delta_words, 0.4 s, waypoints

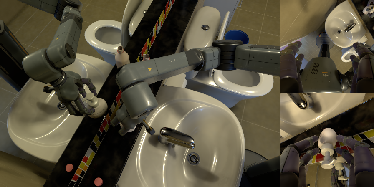R -72 743 296, -19 96 20, -73 0 -68, 53, tips 22 -36 176, 22 36 176, -22 37 176, -22 -37 176. L 298 333 6, 0 100 0, -37 0 93, 151, tips 22 88 176, 22 -88 176, -22 -88 176, -22 88 176. Camera 856, -4 88 48, 100 4 0

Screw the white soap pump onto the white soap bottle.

R left 2 up 14 away 12 ccw 34 tipleft 1 close 1t500499500i500500500m500500500r500501500 L right 1
